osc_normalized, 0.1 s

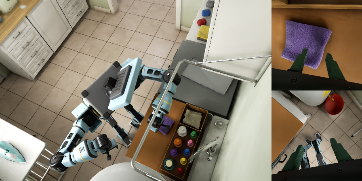R 341 -281 166, 1 0 -100, -31 -95 -1, 66. L 459 71 89, -1 17 -98, 12 -98 -17, 46. Base. Camera 862 -259 1596, -43 25 -87, 71 68 -16

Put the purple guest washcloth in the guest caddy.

[0.000, 0.000, 0.000, 0.000, 0.000, 0.000, -0.20, 0.001, -0.002, -0.057, 0.000, 0.000, 0.000, 0.17, 0.000, 0.000, 0.000]
